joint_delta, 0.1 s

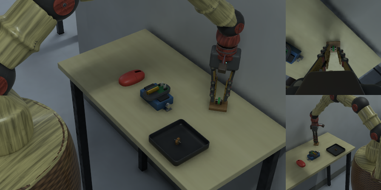R joints 22 52 23 60 1 45 -44, 706 -274 54, 0 1 -100, 36 -93 -1, 26. Torso joints 336. Camera -457 -736 1063, 64 42 -64, 55 -83 0

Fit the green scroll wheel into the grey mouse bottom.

R500502502499500495500474
